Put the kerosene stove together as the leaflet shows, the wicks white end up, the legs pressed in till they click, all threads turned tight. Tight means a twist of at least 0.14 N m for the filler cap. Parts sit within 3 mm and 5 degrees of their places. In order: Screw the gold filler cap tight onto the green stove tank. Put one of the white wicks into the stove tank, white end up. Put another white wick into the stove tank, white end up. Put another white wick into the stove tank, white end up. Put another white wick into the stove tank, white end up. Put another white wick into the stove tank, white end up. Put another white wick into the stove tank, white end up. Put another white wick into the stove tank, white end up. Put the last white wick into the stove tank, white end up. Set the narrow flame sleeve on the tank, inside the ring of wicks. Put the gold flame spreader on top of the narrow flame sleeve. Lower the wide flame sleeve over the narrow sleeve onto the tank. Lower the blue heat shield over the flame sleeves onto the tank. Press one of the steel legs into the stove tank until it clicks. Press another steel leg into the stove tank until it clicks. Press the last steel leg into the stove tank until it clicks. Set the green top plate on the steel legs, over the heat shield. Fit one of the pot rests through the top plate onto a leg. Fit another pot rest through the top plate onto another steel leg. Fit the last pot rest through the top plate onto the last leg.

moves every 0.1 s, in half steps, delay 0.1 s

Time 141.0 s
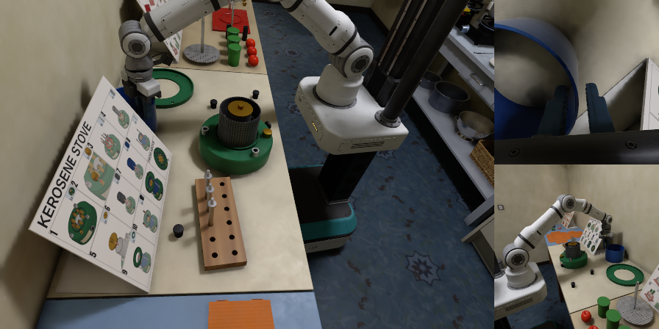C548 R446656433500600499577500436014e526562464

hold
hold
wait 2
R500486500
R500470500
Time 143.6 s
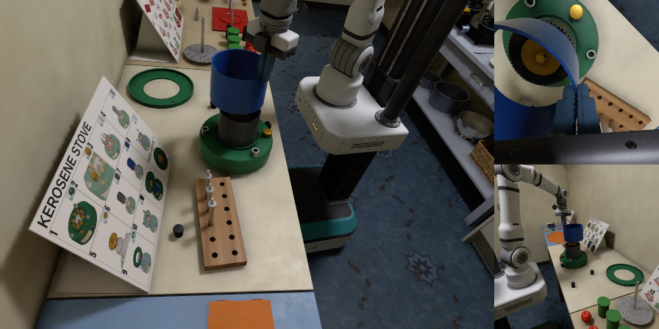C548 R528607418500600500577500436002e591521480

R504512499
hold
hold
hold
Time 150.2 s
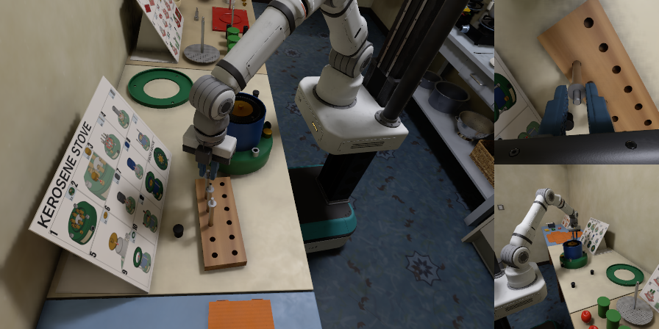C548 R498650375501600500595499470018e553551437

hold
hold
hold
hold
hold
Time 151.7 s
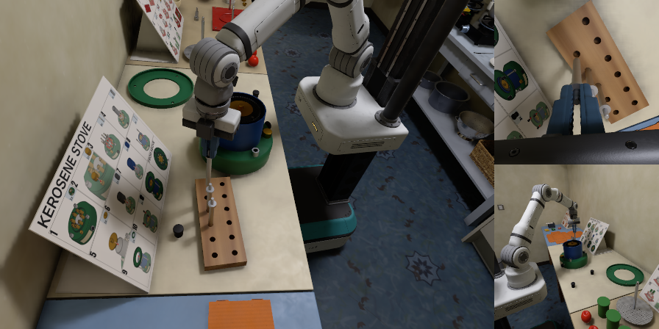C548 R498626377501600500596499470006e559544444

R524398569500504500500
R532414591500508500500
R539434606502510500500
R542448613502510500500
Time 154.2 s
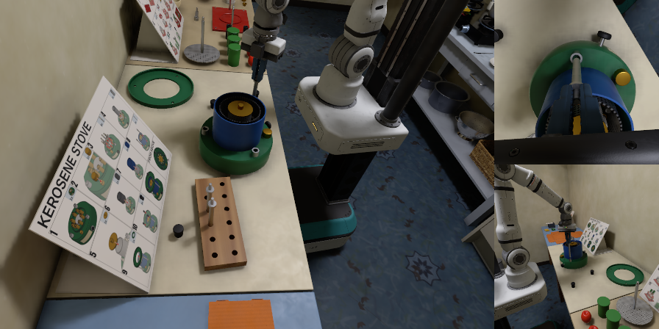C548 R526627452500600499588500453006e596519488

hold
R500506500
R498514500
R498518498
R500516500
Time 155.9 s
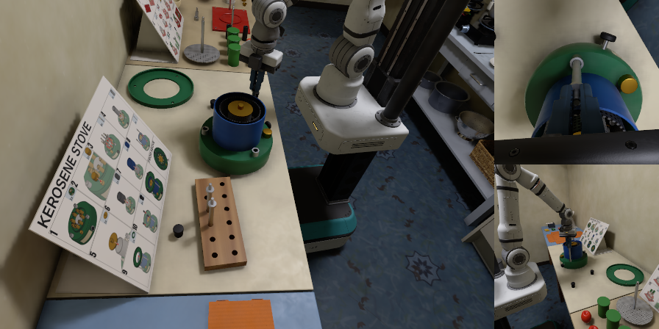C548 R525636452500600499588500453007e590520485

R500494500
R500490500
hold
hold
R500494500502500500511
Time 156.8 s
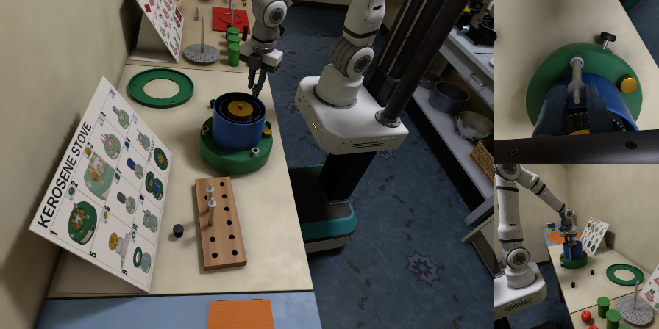C548 R525636452500600500588500453018e591520486

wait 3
R500488500
R500474500
R500466498
R497466493
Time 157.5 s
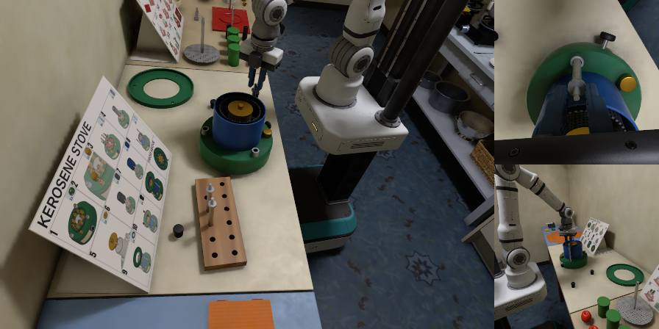C548 R525632452500600500588500453018e593520487

R492474472500506498500
R483482445500516498500
R476492419500540500500
R471498404500564500500
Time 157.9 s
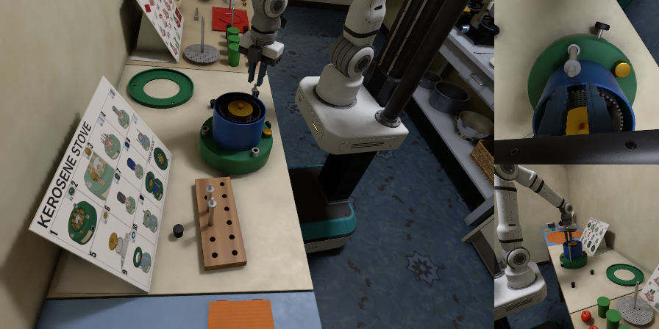C548 R523627444501600500584500446018e589520483

R471502398498576500500
R469504395498578500500
R469504395498580500500
R469504395500580500500
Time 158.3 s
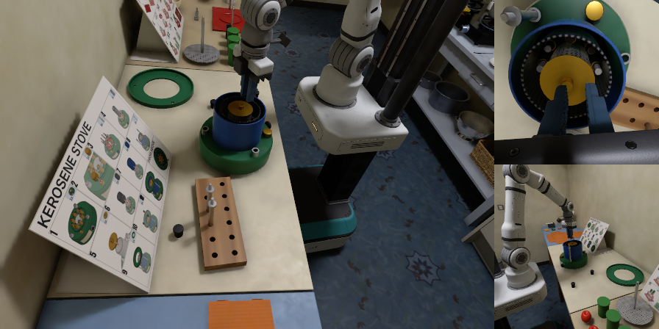C548 R517628423501600500545500411018e578524472

R469506395500580502500
R469506395498578502500
R469504395498578502500
R469504397498580500500
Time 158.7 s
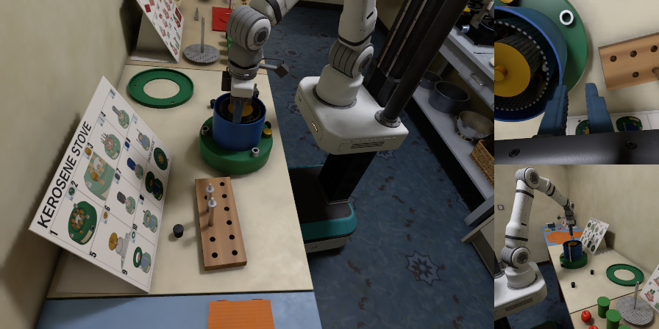C548 R511628404500600501496501400018e571529462

R469506395498580500500
R469508397498578500500
R470514400500576502500
R471520406500572502500
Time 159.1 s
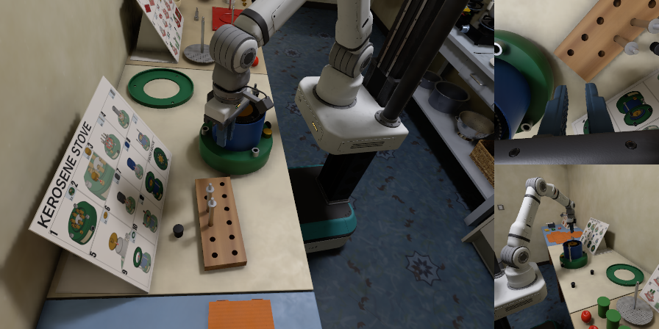C548 R505629383501600500443501418018e563539447

R477530424498546502500
R483538445498518500500
R492534472
R496526489
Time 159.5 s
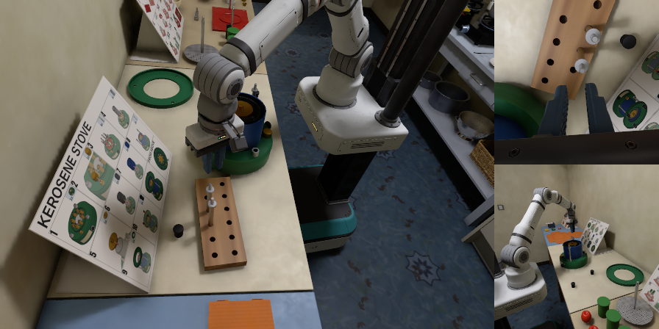C548 R500635367501600500419501441018e556551435

R500512498
hold
hold
hold
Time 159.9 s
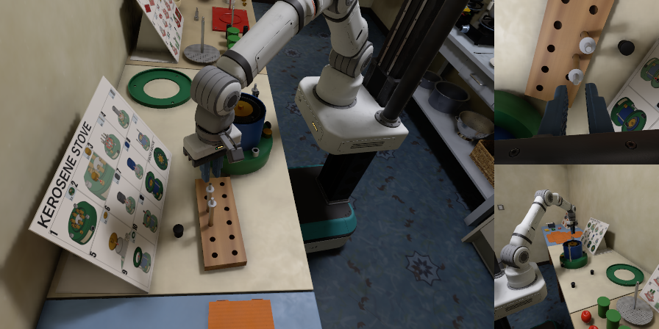C548 R500639365501600500419501441018e555553434

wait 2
R500512502
R500526502
R500542502
R500548502
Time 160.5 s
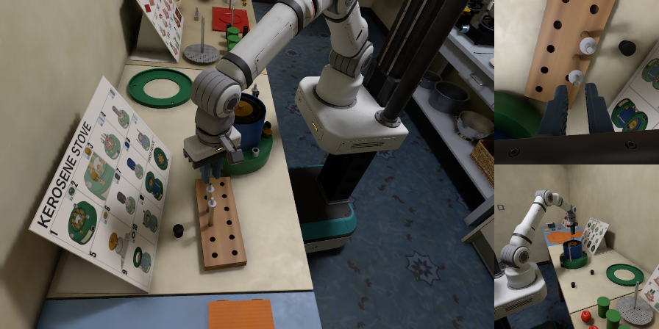C548 R500641365501600500419501441018e555554433

R502542502
R502530500
R502514500500500502500
R500504500
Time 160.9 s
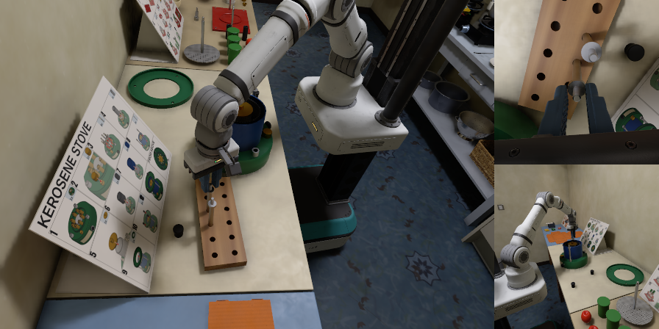C548 R500650365501600500419501441018e554556432

hold
R500498500500500500482
hold
hold
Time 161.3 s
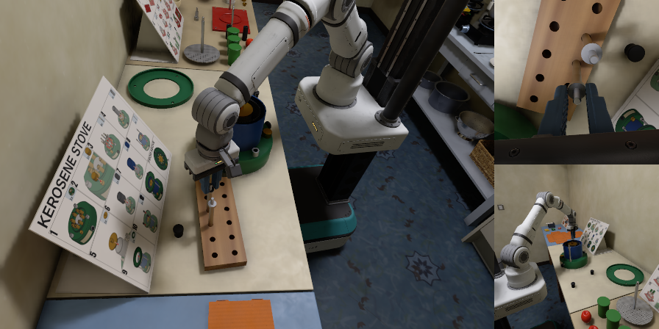C548 R500650365500600500419500441017e554556432

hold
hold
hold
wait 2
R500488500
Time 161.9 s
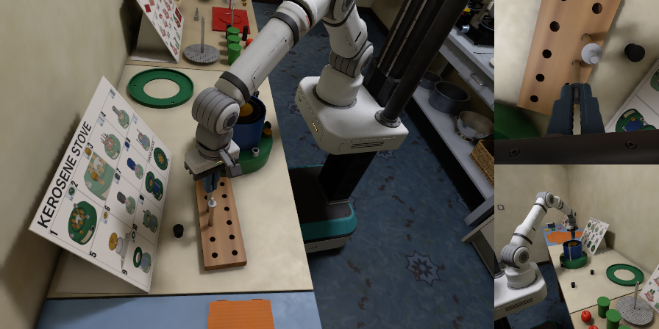C548 R500650365500600500419500441006e554556432

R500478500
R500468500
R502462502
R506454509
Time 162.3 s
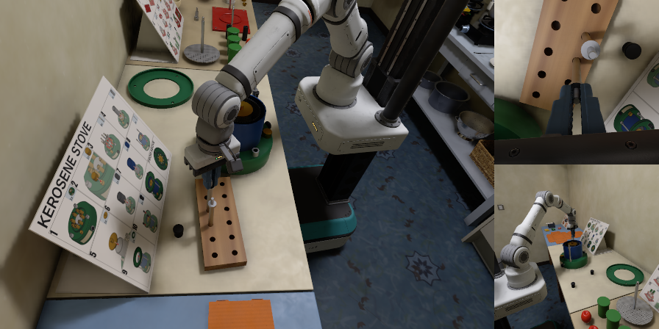C548 R500645365500600500419500441008e554555432

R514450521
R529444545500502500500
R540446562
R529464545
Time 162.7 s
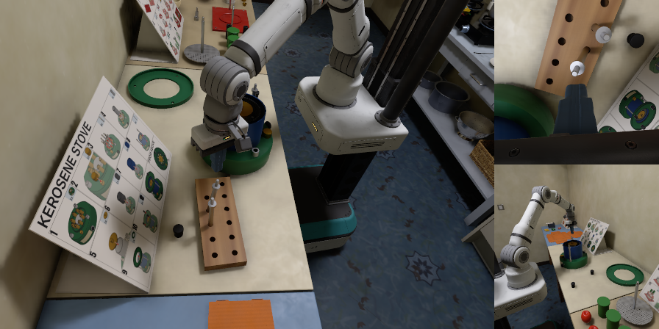C548 R504635372500600500419500442000e558548438

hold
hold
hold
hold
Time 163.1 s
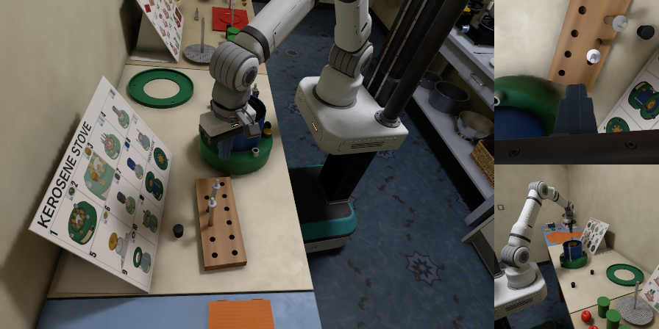C548 R506632376500600500419500442000e562542443

R499508494497500503520
R497516487492500509500
R498522481489500514500
R496524479486500516500
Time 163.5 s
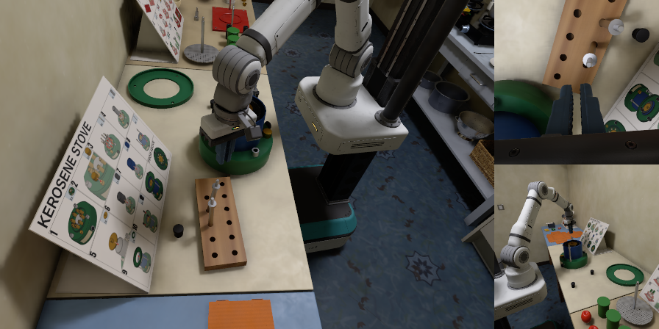C548 R506634374496600496419495442012e562542443

R496526481489500514500
R495520485490500510500
R500510490
R501502496
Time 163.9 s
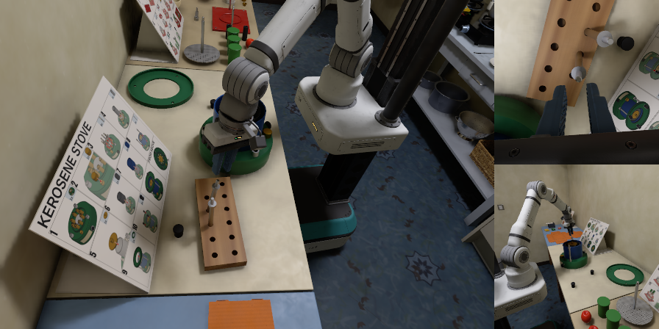C548 R505639370487599489419483443020e564541442

R500500500500500502500
hold
hold
hold
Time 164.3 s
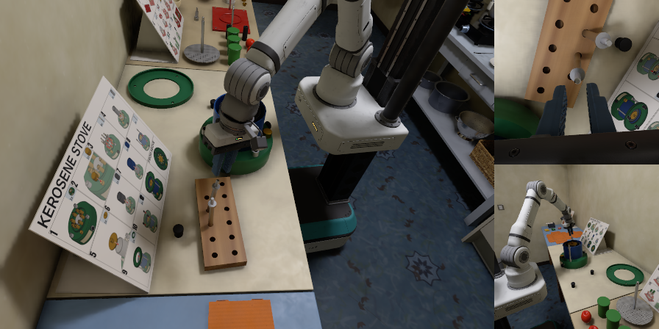C548 R505639370487598488420482443020e564541442

R498508500
R497518497
R495530497
R495534495
R497536497
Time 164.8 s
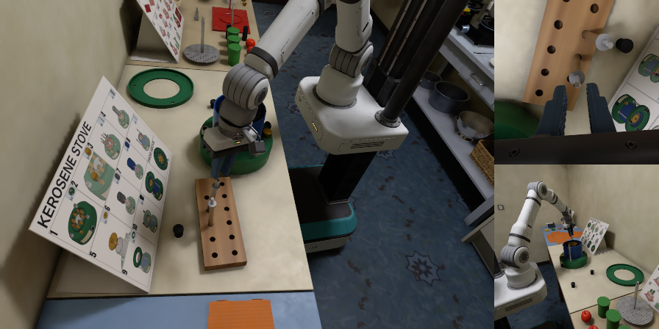C548 R504643369487598488420482443020e563543441

R497534495
R497526497
R497516497
R498508500
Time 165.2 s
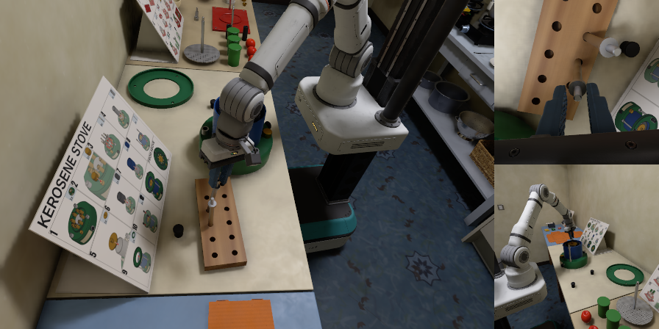C548 R504650369487598489420482443020e561546439

hold
hold
R502498500500500500480
hold
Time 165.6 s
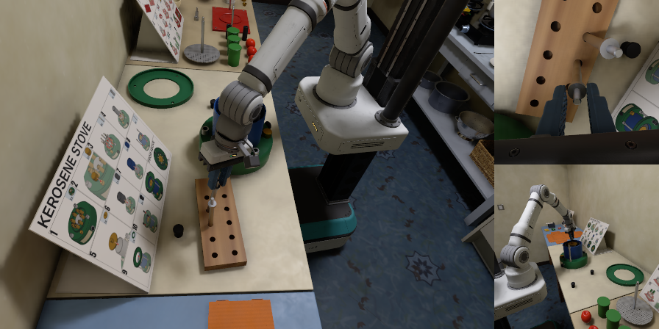C548 R503651369487598488420482443020e561546438

hold
R500500500
hold
hold
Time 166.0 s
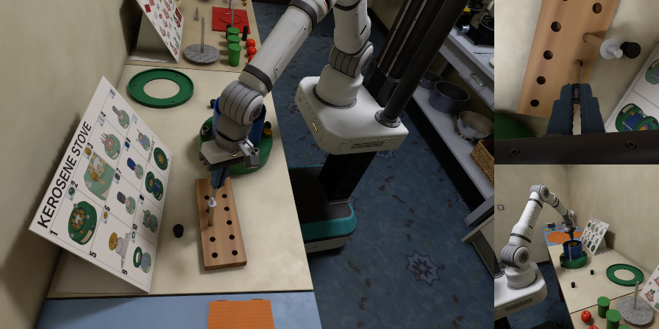C548 R503650368486598488420482443007e561546438

R500488500
R500476500
R500464502
R503464507
R513462523502500498500
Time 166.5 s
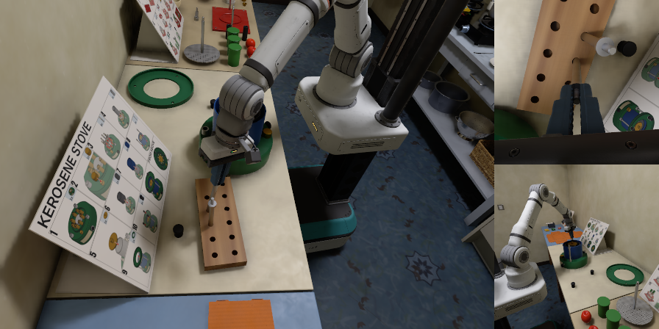C548 R503646369487598488420482443007e562544440

R528460543503500497500
R541458566505502495500
R552458585508504491500
R556458594509504488500
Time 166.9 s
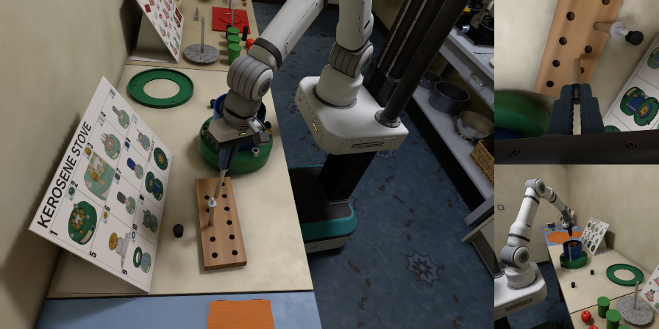C548 R508639377488599490419485443007e566538447

R557460596509504488500
R556462594509504488500
R555466589510504490500
R547474577508502491500
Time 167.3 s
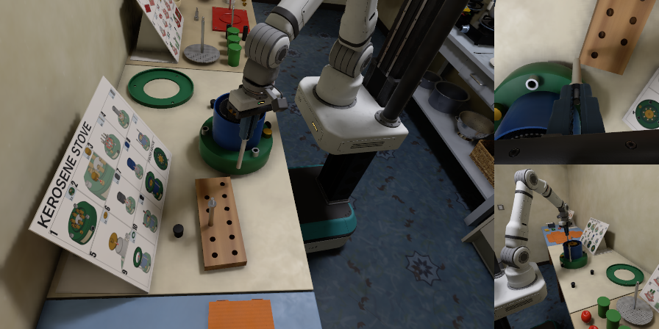C548 R520630396496600496417494445007e576528460

R538484563506502493500
R524496542
R513504523
R506504509
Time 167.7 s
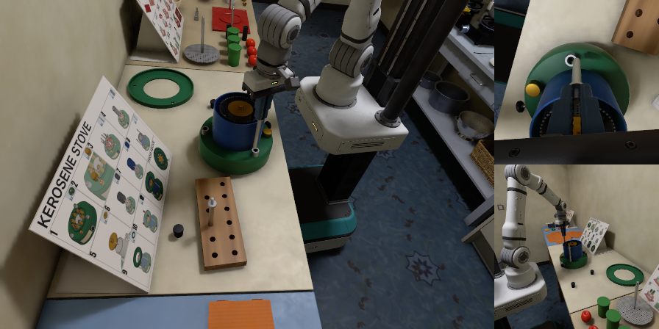C548 R528627410501600500416500446007e583524470

hold
hold
hold
R500508500
R502516502
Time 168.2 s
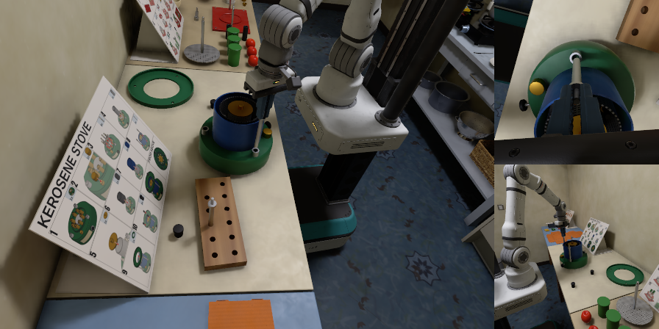C548 R529628410501600500416501446007e583524470

R502520502
R502516502
R500514500
R500516500
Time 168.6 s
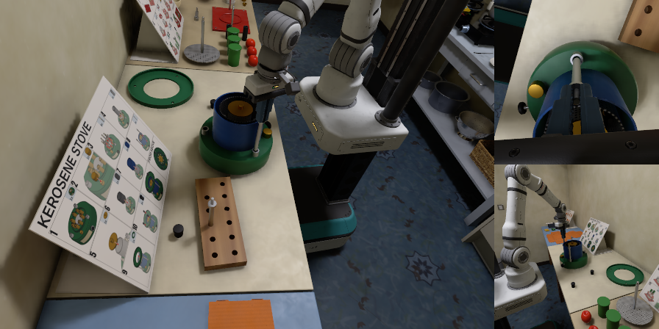C548 R529631411501600500416501446007e582524469

R500518500
R500520500
R500520500
R500520500
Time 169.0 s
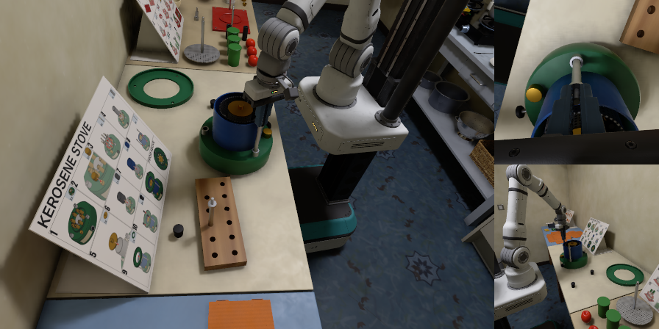C548 R529635411501600500416501446007e580525467

R500522502
R500526502
hold
hold
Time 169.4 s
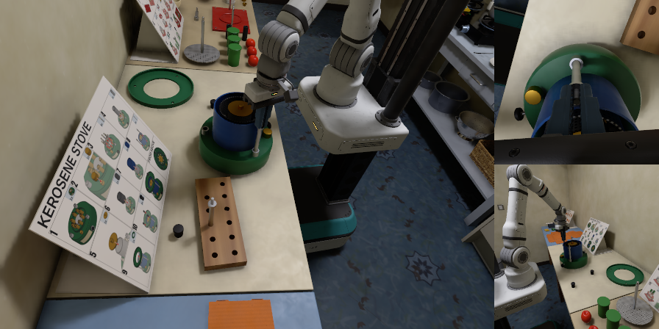C548 R529636410500600499416500446007e580525467

R500514502
R500502502
R500498502
R500494502
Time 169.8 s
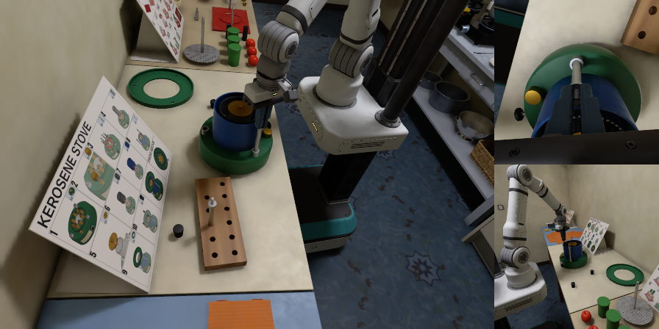C548 R529636411501600500416501446007e580525467

hold
hold
R500496502500500500511
R500500502
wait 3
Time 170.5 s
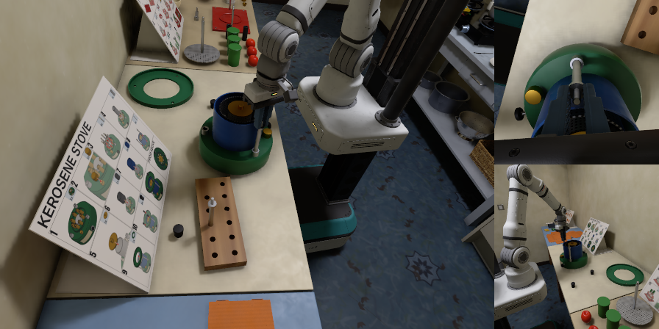C548 R529636411501600500416501446018e580525467

hold
hold
R500488500
R498476500
R498466500
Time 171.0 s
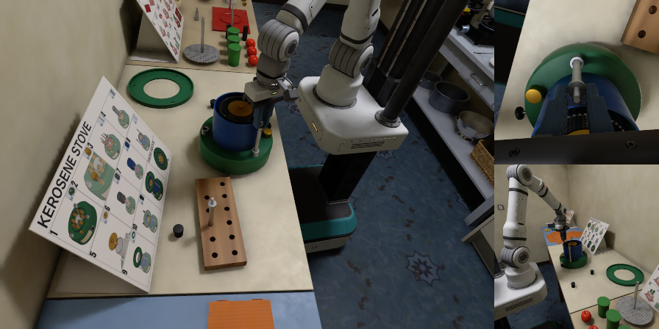C548 R529634411501600500416500446018e581524468

R499464496
R492460482
R482458461
R464472429502496500500
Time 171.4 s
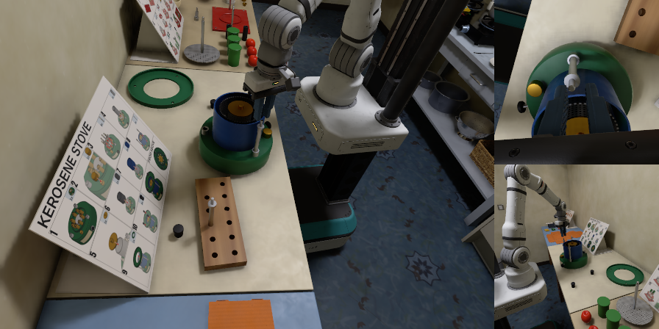C548 R527625407501600500416500446018e582524468

R452490400502494500500
R443508384500494500500
R441516381498492500500
R444520380498492502500
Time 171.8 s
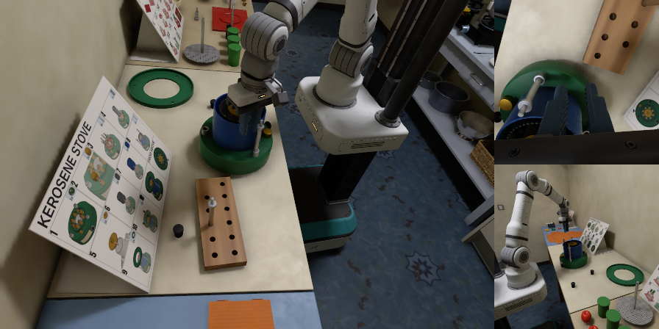C548 R516625385501600500418501442018e570533452

R444524380500492502500
R448530389500494500500
R453534404498494500500
R462540427
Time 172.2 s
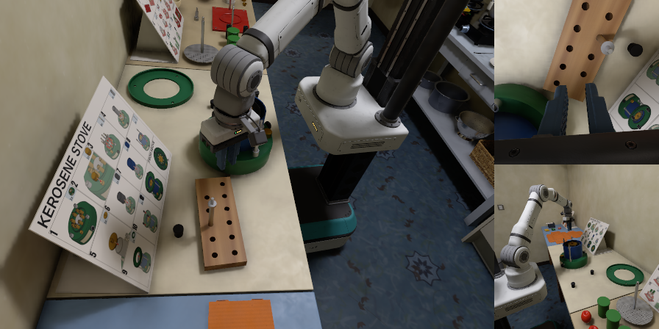C548 R506631362501600501421501438018e559550434

R474544450
R487538473
R496526489
R498512498
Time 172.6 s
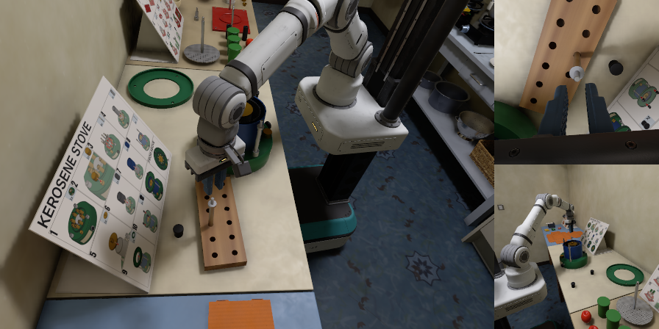C548 R502638355501600500422501438018e555558428

hold
hold
hold
R502498500
hold
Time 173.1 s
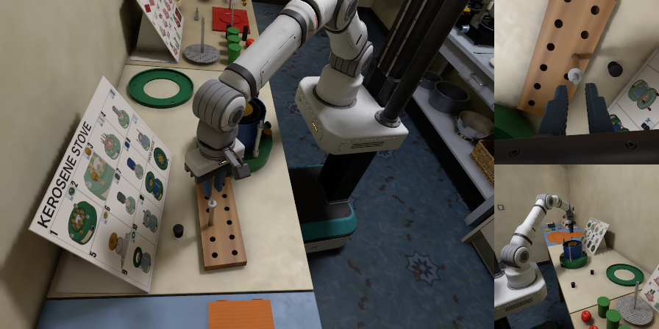C548 R502639355501600500422500438018e555559428

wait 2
R500512500
R502526500502500500500
R502542502
R502548502
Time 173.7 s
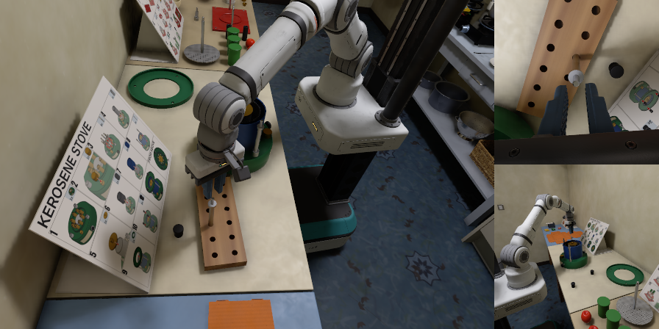C548 R502642355501600501422501438018e555560427

R500542502
R500528500
R500514500
hold
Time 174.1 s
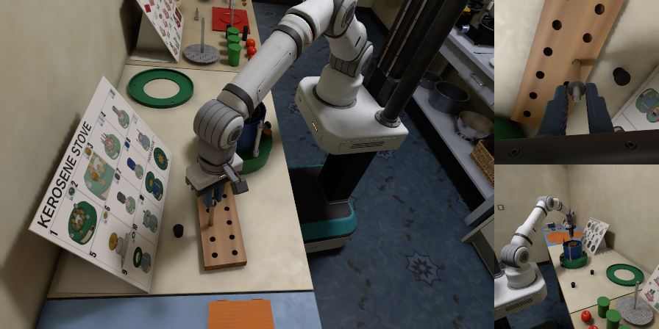C548 R502650355501600501422501438018e554562426

hold
R500500500500500500482
hold
hold
hold
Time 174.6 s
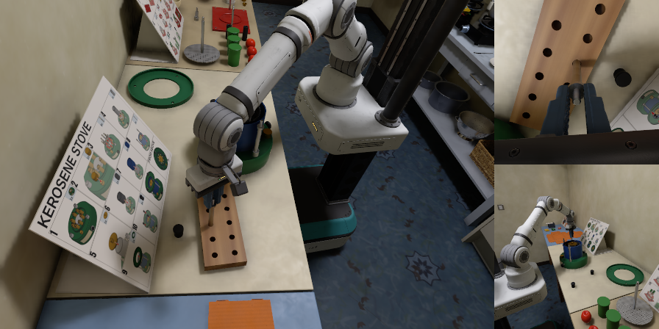C548 R502650355500600501422501438010e554562426

hold
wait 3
R502486500
R502474500
R500464500
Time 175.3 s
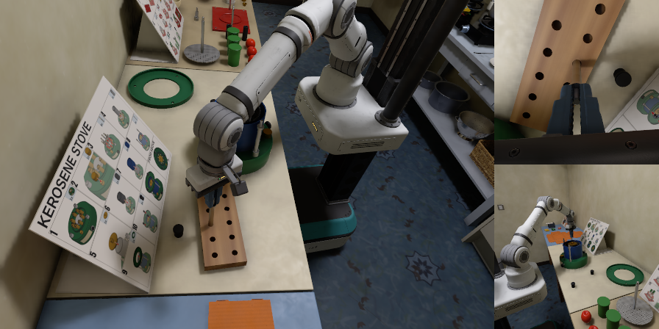C548 R502649355501600501422501438006e554561426

R500462502
R497450514
R496438530
R491428561500498500500
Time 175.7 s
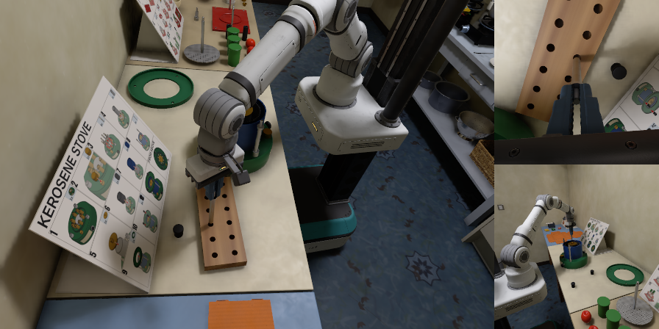C548 R502642356501600501422501438006e555559428

R486424587500496500500
R483426609500494500500
R483432617500494500500
R483436619
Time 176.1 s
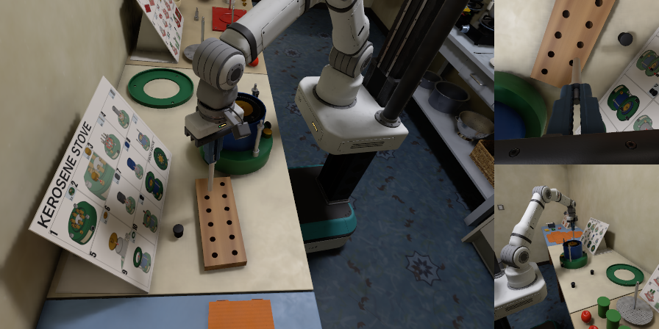C548 R499627372500600500423500436006e558546440

R483438619502496500500
R483438619502494500500
R483438619502494500500
R481442619500494498500
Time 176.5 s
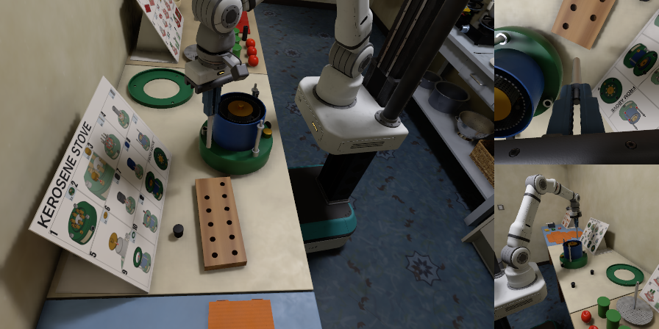C548 R496614397500600500426500433006e563534457

R481454617500494498500
R484484603
R488518585502498500500
R492558558
